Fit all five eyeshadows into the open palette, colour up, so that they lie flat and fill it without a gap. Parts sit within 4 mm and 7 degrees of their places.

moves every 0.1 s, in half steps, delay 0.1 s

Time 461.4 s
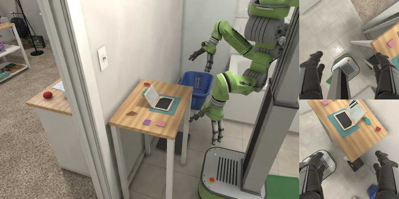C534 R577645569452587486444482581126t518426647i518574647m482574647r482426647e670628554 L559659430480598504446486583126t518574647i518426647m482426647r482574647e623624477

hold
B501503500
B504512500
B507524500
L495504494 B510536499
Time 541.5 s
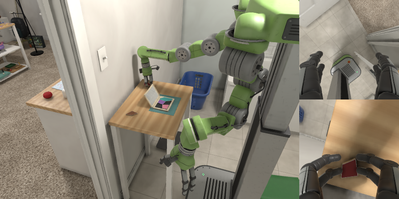C534 R495694592514599500500500400031t518475630i518522630m482525631r482476631e551617552 L523674383480598504447486583126t518574647i518426647m482426647r482574647e588640430

hold
hold
R503496498i500501500m500494498r500506498
R504492499i500501500
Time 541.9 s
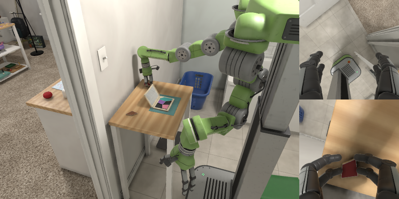C534 R495694592514599500500500400025t518477629i518518629m482525631r482476631e551617552 L523674383480598504447486583126t518574647i518426647m482426647r482574647e588640430

R504484499i500501500m500493497r500507497
R503480498i500499500
R502480499i500499500
R502484499
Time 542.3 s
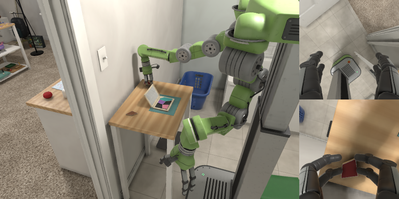C534 R496691592514599500500500400025t518477629i518518629m482525631r482476631e552618552 L523674383480598504447486583126t518574647i518426647m482426647r482574647e588640430

hold
R503496498
hold
hold
hold
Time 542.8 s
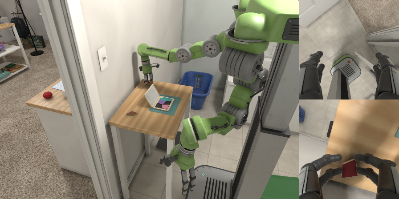C534 R496690592514599500500500400025t518477629i518518629m482525631r482476631e552618552 L523674383480598504447486583126t518574647i518426647m482426647r482574647e588640430

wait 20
R505488494
R512478489
R525472477500502500500
R542472462500506500500
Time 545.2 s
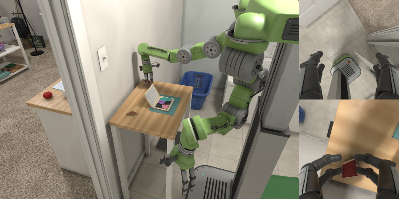C534 R496688591514599500500500400025t518477629i518518629m482525631r482476631e554620551 L523674383480598504447486583126t518574647i518426647m482426647r482574647e588640430

R558476447500510500500
R568480437499514498500
R573486427499518498500
R575490420499520498500
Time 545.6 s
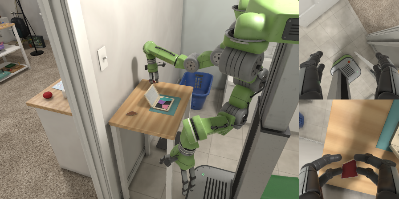C534 R509682579513599500492501400025t518477629i518518629m482525631r482476631e569633540 L523674383480598504447486583126t518574647i518426647m482426647r482574647e588640430

R574494415498522497500
R568498413498524497500
R561504408498524497500
R552506402498524497500
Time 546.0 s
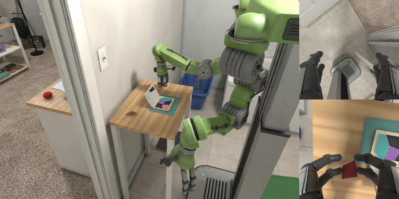C534 R524681562512599498476501403025t518477629i518518629m482524631r482476631e585636528 L523674382480598504447486583126t518574647i518426647m482426647r482574647e588640430

R539510397498526497500
R522514395496524498500
R499518394496522498500
R480518398499518498500
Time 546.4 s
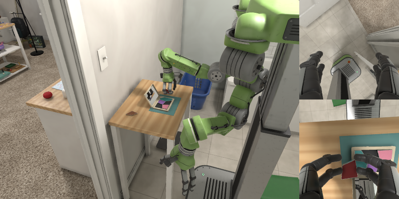C534 R530683540512599495460501408025t518477629i518518629m482524631r482476631e595636519 L523674382480598504447486583126t518574647i518426647m482426647r482574647e587640430

R460518412499514498500
R452516431497510500500
R452512451
R461508467
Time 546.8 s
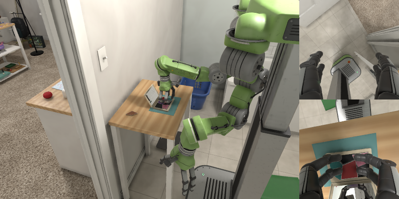C534 R522687523513599494452501412025t518477629i518518629m482524631r482476631e588635517 L523674382480598504447486583126t518574647i518426647m482426647r482574647e588640430

R473506480
R484502489
R494500495
hold
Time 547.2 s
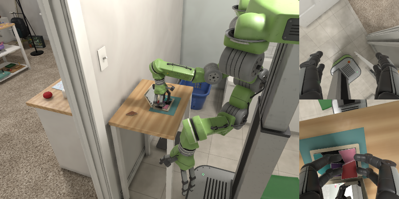C534 R516688520513599494451501413025t518477629i518518629m482524631r482476631e585635517 L523674382480598504447486583126t518574647i518426647m482426647r482574647e588640430

hold
hold
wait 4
R501500502
hold
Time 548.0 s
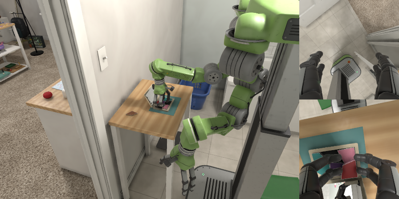C534 R516688519512599493452500413025t518477629i518518629m482524631r482476631e585635517 L523674382480598504447486583126t518574647i518426647m482426647r482574647e588640430

hold
R503498500
hold
hold
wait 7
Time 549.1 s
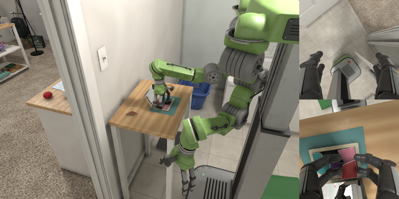C534 R516688520513599493451500413025t518477629i518518629m482524631r482476631e585635517 L523674382480598504447486583126t518574647i518426647m482426647r482574647e588640430

hold
hold
hold
hold
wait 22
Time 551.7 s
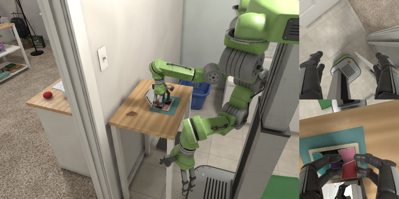C534 R516688520513599493451500413025t518477629i518518629m482524631r482476631e585635517 L523674382480598504447486583126t518574647i518426647m482426647r482574647e587640430

hold
hold
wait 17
R496500498496500495500
R492500496496500491500
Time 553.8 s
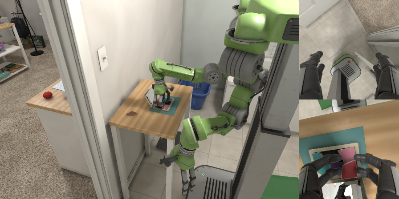C534 R516688520513599493452500413025t518477629i518518629m482524631r482476631e584635517 L523674382480598504447486583126t518574647i518426647m482426647r482574647e587640430

R493500498496500491500
R496502498497498492500
R499506498
R500506500
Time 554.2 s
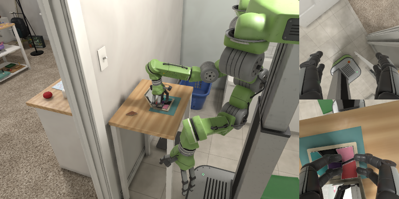C534 R515689519519598490452501412025t518477629i518518629m482524631r482476631e579633517 L523674382480598504447486583126t518574647i518426647m482426647r482574647e588640430

R503504500
R503502500
R506500501
R508500501
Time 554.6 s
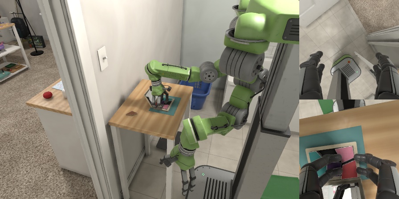C534 R515690519519598491452501412025t518477629i518518629m482524631r482476631e579633517 L523674382480598504447486583126t518574647i518426647m482426647r482574647e588640430

R508502501
hold
R503502500
R502502499
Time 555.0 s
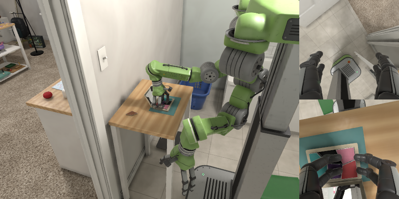C534 R516690519519598490452501412025t518477629i518518629m482524631r482476631e580634517 L523674382480598504447486583126t518574647i518426647m482426647r482574647e588640430

hold
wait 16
Rt500499500i500501500m500494498r500506498
Rt500498501i500504501m500498499r500502499
Rt500496501i500508501m500502499r500498499
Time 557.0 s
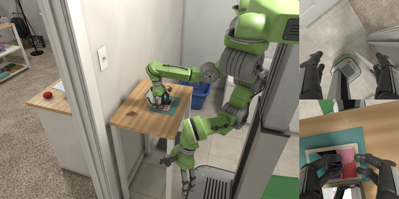C534 R516691519519598490452501412027t518476629i518519629m482524631r482476631e580634517 L523674382480598504447486583126t518574647i518426647m482426647r482574647e588640430

Rt500496501i500509502m500503500r500496500
Ri500506501m500504500r500496500
Rm500502500
Rm500501500
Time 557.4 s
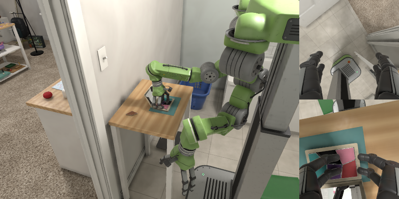C534 R516691519519598490452501412039t518472630i518527630m482528630r482472630e580634517 L523674382480598504447486583126t518574647i518426647m482426647r482574647e588640430

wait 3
R497488500
R490476497500502500500
R478468491500514503500
R468468487502526506500
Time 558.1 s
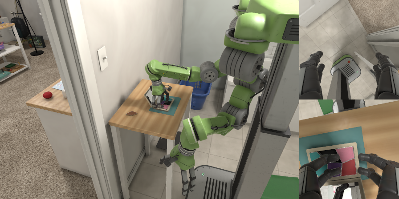C534 R514688518519598490451501413039t518472630i518527630m482528630r482472630e578631517 L523674382480598504447486583126t518574647i518426647m482426647r482574647e588640430

R458472484503542508500
R453478483502552509500
R453484483500560510500
R454488484500564510500
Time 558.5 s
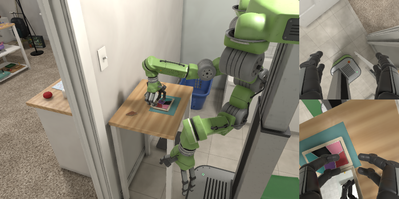C534 R504683515510599487426499433039t518472630i518527630m482528630r482472630e574628517 L523674382480598504447486583126t518574647i518426647m482426647r482574647e588640430

R454490484497564510500
R454494484496564511500
R455496486493564510500
R453496487492564509500e492506499
